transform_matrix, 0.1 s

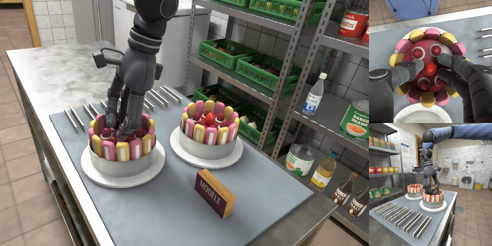R 600 -16 105, -25 11 -96, 32 95 3, 24, tips 0 -24 176, 15 22 177, -15 24 178. Base. Camera 370 -438 434, 59 59 -55, 74 -66 9
matrix: -0.913 0.323 -0.248 0.600 0.304 0.946 0.112 -0.016 0.271 0.027 -0.962 0.105; gripper: 0.024; thumb: 0.000 -0.024 0.176; index: 0.015 0.022 0.177; middle: -0.015 0.024 0.178
base: 0.000 0.000 0.000

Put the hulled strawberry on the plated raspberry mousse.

matrix: -0.914 0.323 -0.247 0.600 0.304 0.946 0.113 -0.016 0.270 0.028 -0.962 0.113; gripper: 0.026; thumb: 0.000 -0.025 0.176; index: 0.015 0.024 0.178
